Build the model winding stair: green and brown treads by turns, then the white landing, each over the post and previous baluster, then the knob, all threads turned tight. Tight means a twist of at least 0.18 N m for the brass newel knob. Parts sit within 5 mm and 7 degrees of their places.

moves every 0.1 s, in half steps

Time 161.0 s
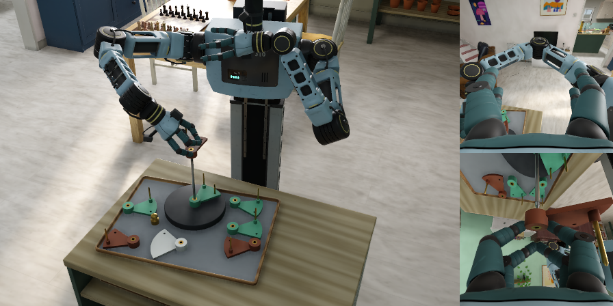C536 R470705542570571499501500600026t519479630i519521630m481505625r481495625e402656613 L482648591403513522522502597112t519566631i519434631m481434631r481566631e574704565

Re506532501 L501546502e500548500
Re506534501 L503548503e500550500
Re506534499 L503548503e500550500
Re506532499 L503546503e500548500
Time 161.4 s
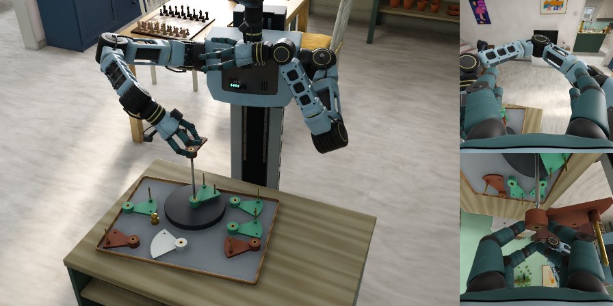C536 R471705542570571499501500600026t519479630i519521630m481505625r481495625e402661613 L482656591403513522522502598112t519566631i519434631m481434631r481566631e574712565

Re506528499 L501540502e500544500
R503500503e507524498 L501534502e500536500
Re505518497 L501524502e500526500
hold
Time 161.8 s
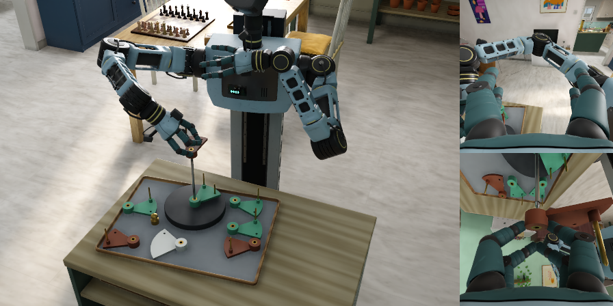C536 R471705542570571499501500600026t519479630i519521630m481505625r481495625e403665614 L482661591403513522522502597112t519566631i519434631m481434631r481566631e574718565

hold
hold
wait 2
Re497516495
Re493528494
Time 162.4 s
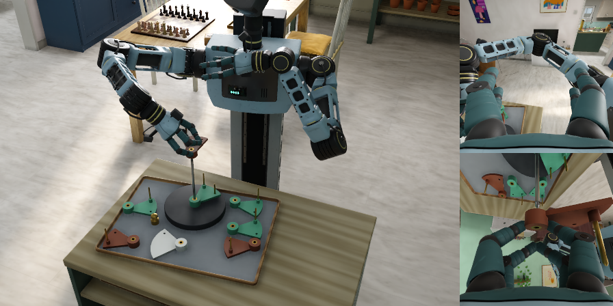C536 R471705542570571499501500600026t519479630i519521630m481505625r481495625e403666614 L482662591403513522522502597112t519566631i519434631m481434631r481566631e574718565

hold
L501500502
hold
hold
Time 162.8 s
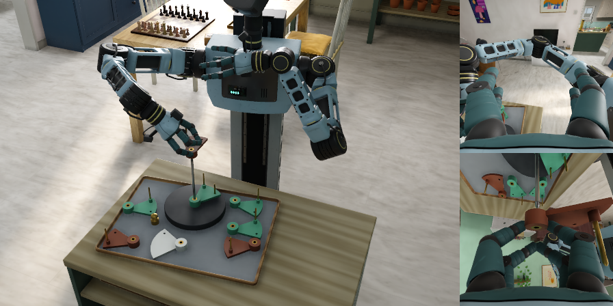C536 R471705542570571499501500600026t519479630i519521630m481505625r481495625e402669613 L482662591403513522522502597112t519566631i519434631m481434631r481566631e574718565

hold
R502500500 L503498503
Re501498496 L501492502e500494500
Re499492496 L501484502e500486500
R501500502e499486498 L501474502e500476502
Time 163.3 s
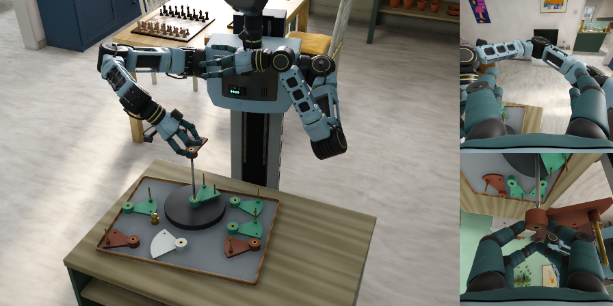C536 R471705542570571499501500600026t519479630i519521630m481505625r481495625e402669613 L482660591403513522522502598112t519566631i519434631m481434631r481566631e574717565

Re497478497 L503466503e501468502
Re499470498 L503458503e501460502
Re499460496 L503452503e502454500
Re501456496 L501450502e502452500
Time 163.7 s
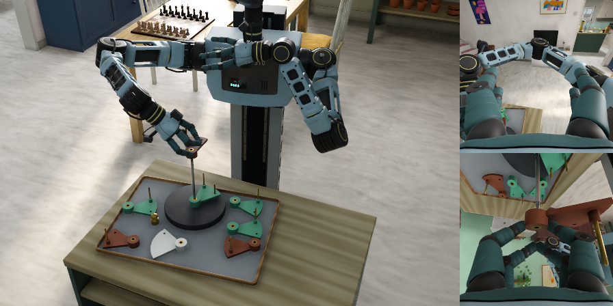C536 R471705542570571499501500600026t519479630i519521630m481505625r481495625e401664613 L482653591403513522522502597112t519566631i519434631m481434631r481566631e574711565

Re501454494 L501450502e500452500
R501498502e503456495 L501452502e500456502
Re503460495 L503458503e500460502
Re503466495 L503464503e502468500
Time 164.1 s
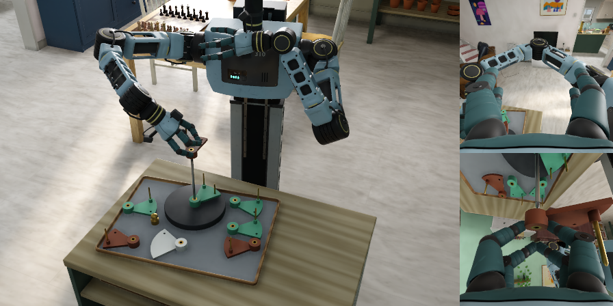C536 R471705542570571499501500600026t519479630i519521630m481505625r481495625e401657613 L482646591403513522522502597112t519566631i519434631m481434631r481566631e573703565

R501496502 L504474501e502476500
L502484500
hold
hold
R501498502
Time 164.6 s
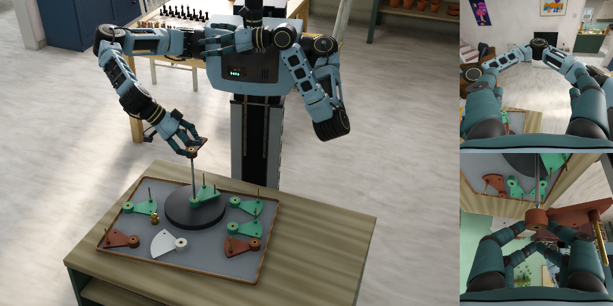C536 R471705542570571499501500600026t519479630i519521630m481505625r481495625e402654612 L482643591403513522522502597112t519566631i519434631m481434631r481566631e574700565

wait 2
R501500504
R502502507
R502506507
R503512505
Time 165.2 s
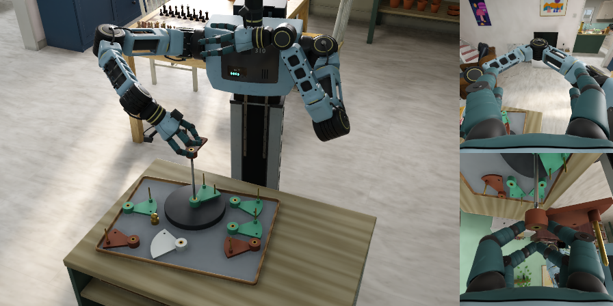C536 R471706543570571499501500600026t519479630i519521630m481505625r481495625e401654613 L482643591403513522522502597112t519566631i519434631m481434631r481566631e574700565

R501516502e503500495
R501520502e504500493
R501524502e506496491
R501528502e506498491
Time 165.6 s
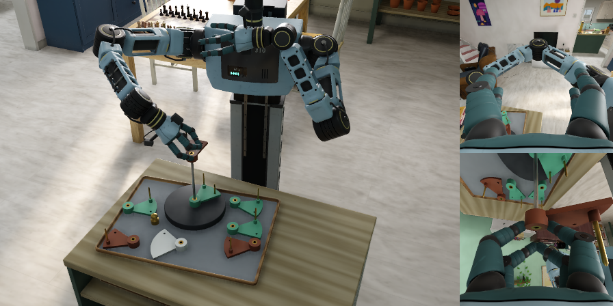C536 R471710543570571499501500600026t519479630i519521630m481505625r481495625e402654612 L482643591403513522522502597112t519566631i519434631m481434631r481566631e574700565

R501532502e506500491
R501532502e507502489
R501528502500500500500e506500491
R502520500e506500491
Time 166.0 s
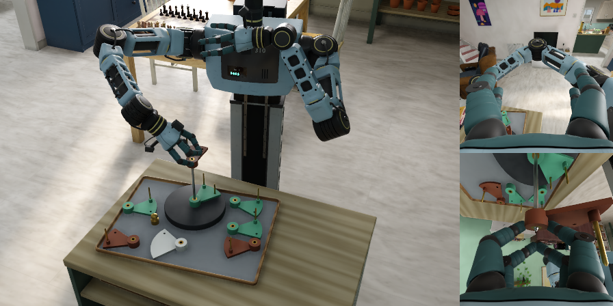C536 R471715543570571499501500600026t519479630i519521630m481505625r481495625e402654611 L482643591403513522522502598112t519566631i519434631m481434631r481566631e574700565

R501512502
hold
R501500502
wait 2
R501500502 L503502503
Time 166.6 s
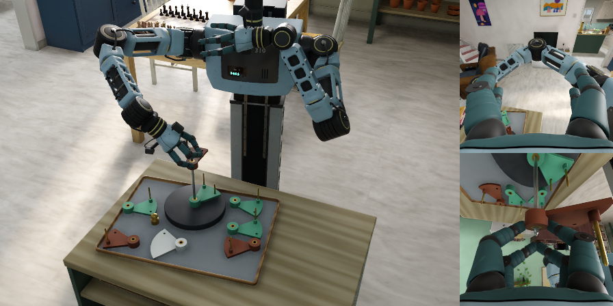C536 R471716543570571499501500600026t519479630i519521630m481505625r481495625e403654611 L482643591403513522522502597112t519566631i519434631m481434631r481566631e574700565

R501510502e501514496 L503512503e500514500
R501526502e501530496 L503528503e500530500
R502544500e503546497 L501544502e500546500
R502558500e501556496 L501558502e503560503
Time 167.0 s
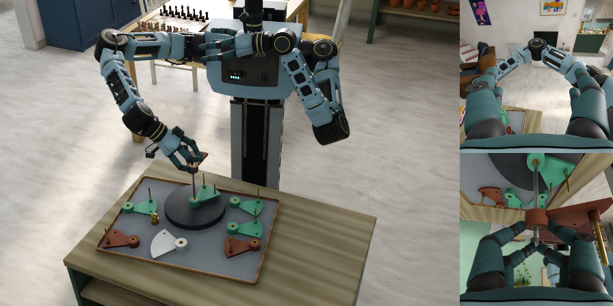C536 R471720543570571499501500600026t519479630i519521630m481505625r481495625e403658611 L482647591403513522522502597112t519566631i519434631m481434631r481566631e574704565

R501564502e501560496 L501564502e505564505
R501562502e501558496 L501562502e505562505
R503552503e500554498 L501554502e501556502
R501550502e502552499 L501550502e500552500
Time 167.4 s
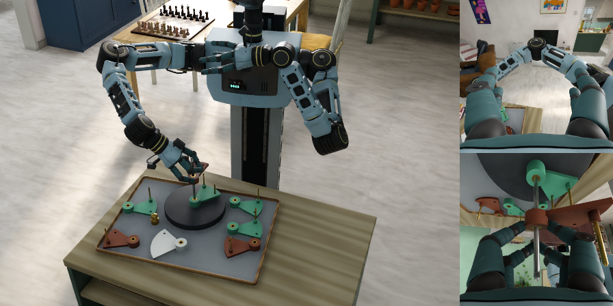C536 R471730543570571499501500600026t519479630i519521630m481505625r481495625e403667610 L482657591403513522522502598112t519566631i519434631m481434631r481566631e574714566

R501548502e502552499 L503550503e500552500
R501552502e502554499 L503554503e502554500
R502552500e503556497 L503554503e502556500
R501552502e502556499 L501552502e500556500
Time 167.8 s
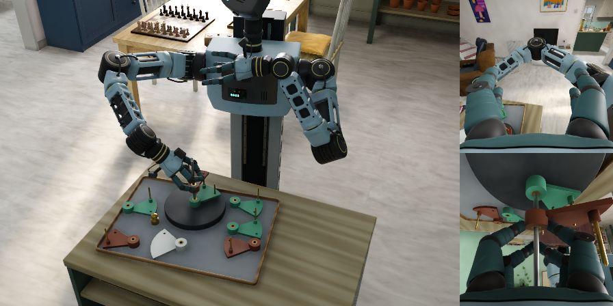C536 R471740543570571499501500600026t519479630i519521630m481505625r481495625e403676610 L482667591403513522522502598112t519566631i519434631m481434631r481566631e575723566

R501550502e500554498 L501552502e498554500
R501548502e500552498 L501548502e498552500
R501540502e502548500 L501540502e497544497
Re502534500 L501526502e495530495
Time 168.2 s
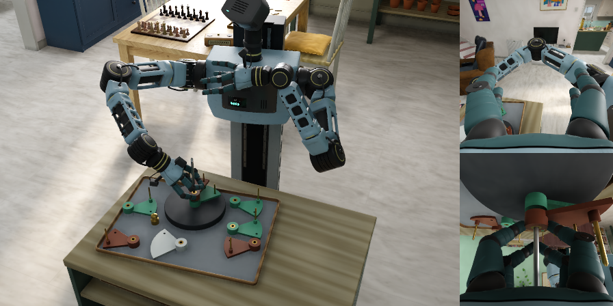C536 R471747543570571499501500600026t519479630i519521630m481505625r481495625e403685610 L482674591403513522522502597112t519566631i519434631m481434631r481566631e574731566

hold
R502502500 L503502503
hold
hold
hold
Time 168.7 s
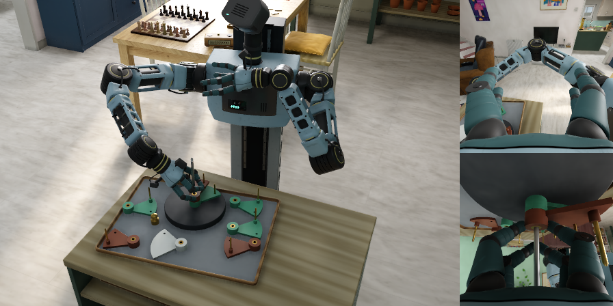C536 R471748543570571499501500600026t519479630i519521630m481505625r481495625e403687611 L482676591403513522522502597112t519566631i519434631m481434631r481566631e574733565

R501500502t500521493i500465481m500481488r500519488
Rt500505499i500491497m500495498r500505498
Rt500499500i500502500m500501500r500499500
Rt500497500i500504500m500503500r500497500
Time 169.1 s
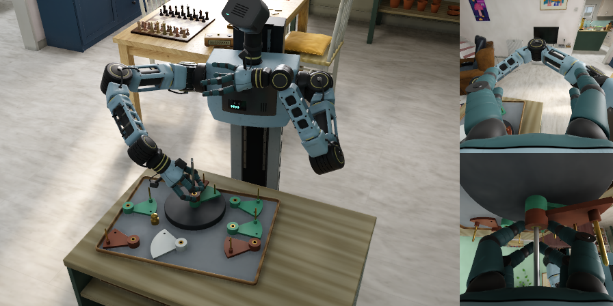C536 R471748543570571499501500600029t519478630i519523630m481506626r481494626e403687611 L482676591403513522522502597112t519566631i519434631m481434631r481566631e574733565

Rt500494500i500506500m500509501r500491501 L502500500
Rt500488500i500511500m500519503r500481503
Rt500491500i500508500m500520504r500480504
Rt500496501i500504501m500516504r500483504
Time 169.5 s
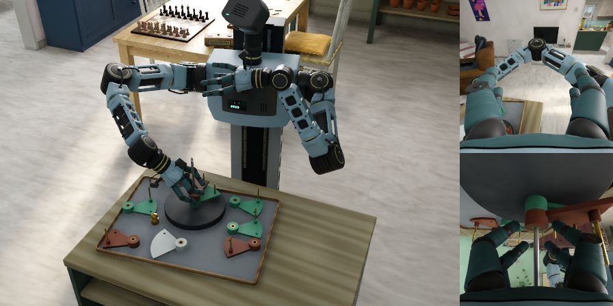C536 R471749543570571499501500600049t519467630i519532630m481524629r481477629e403687611 L482676591403513522522502597112t519566631i519434631m481434631r481566631e574733565

Rm500510503
Rr500494502
R501496502m500503501
R501486502m500502500
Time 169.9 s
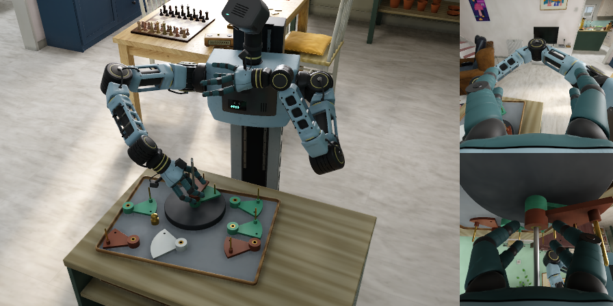C536 R471748543570571499501500600048t519468631i519532631m481531631r481469631e403687611 L482676591403513522522502597112t519566631i519434631m481434631r481566631e574733565

R501468502500502500500
R500444502500504500500r500499500
R495426503500508500500
R486428505500514500500
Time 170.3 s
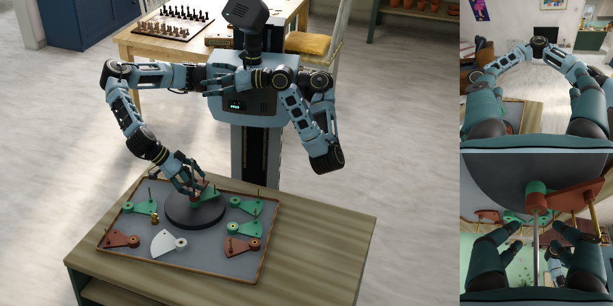C536 R470740543570571497504500600048t519468631i519532631m481532631r481468631e402684613 L482676591403513522522502597112t519566631i519434631m481434631r481566631e574733565

R476440506500524500500
R463464508500534500500
R457482508500542498500
R453494509500548498500
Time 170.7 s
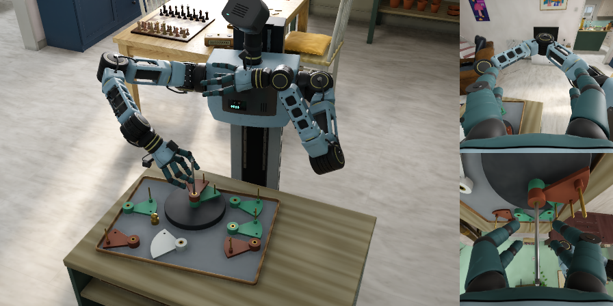C536 R464734543569571483524500597048t519468631i519532631m481532631r481468631e398682621 L482676591403513522522502597112t519566631i519434631m481434631r481566631e574733565

R451498509500550500500
R449498508500550500500
R448498510500550500500e482498566
R448498510500550500500e485500562
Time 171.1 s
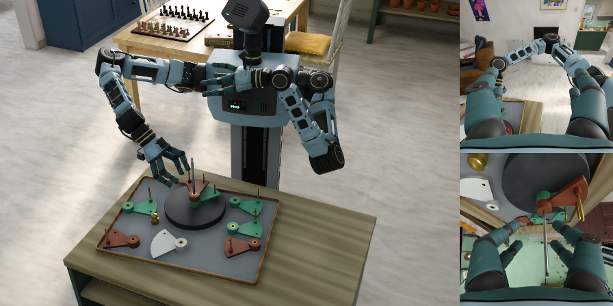C536 R455734544561571464551500586048t519468631i519532631m481532631r481468631e394682633 L482676591403513522522502597112t519566631i519434631m481434631r481566631e574733565

R450498511500550500500
R451498509500550500500
R451498509500550500500
R455498508500546502500
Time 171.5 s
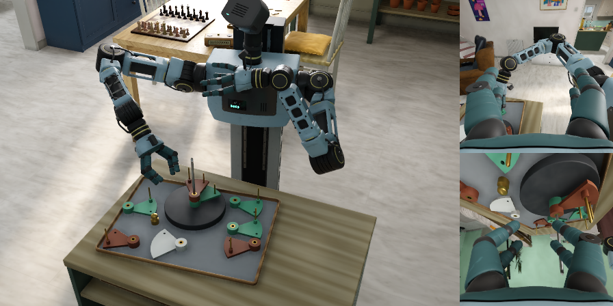C536 R446734545549570449573499568048t519468631i519532631m481532631r481468631e392683643 L482676591403513522522502597112t519566631i519434631m481434631r481566631e574733565

R461498507500540502500
R472498506500530500500
R483498504500520500500
hold
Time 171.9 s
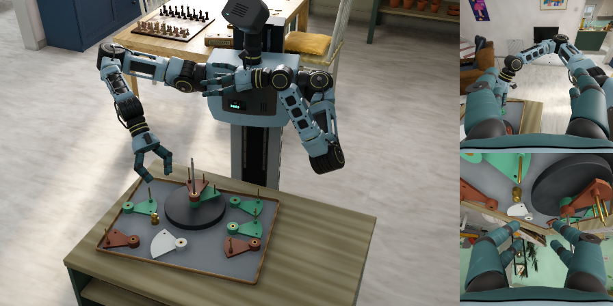C536 R441734545540570441583500555048t519468631i519532631m481532631r481468631e391685648 L482676591403513522522502597112t519566631i519434631m481434631r481566631e574733565

hold
hold
hold
R499500504
R494502507504504501500
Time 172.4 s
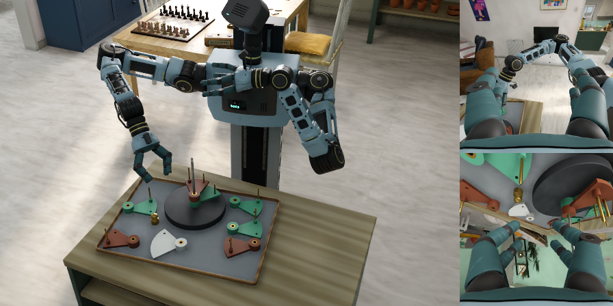C536 R440734545539570441584500555048t519468631i519532631m481532631r481468631e391685649 L482676591403513522522502597112t519566631i519434631m481434631r481566631e574733565

R478508515508512502500
R461516526514522503500
R442524535517534506500
R430532543521548507500e492554535
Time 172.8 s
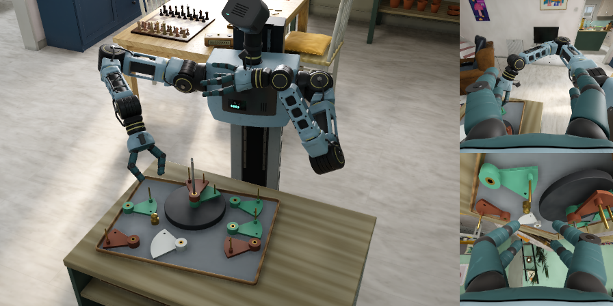C536 R433737549530576442590498543048t519468631i519532631m481532631r481468631e390688652 L482676591403513522522502597112t519566631i519434631m481434631r481566631e574733565

R424536541523560508500e491572527
R430534534518568509500e490586514
R439524522512574509500e493592496
R455508508502578511500e495588476
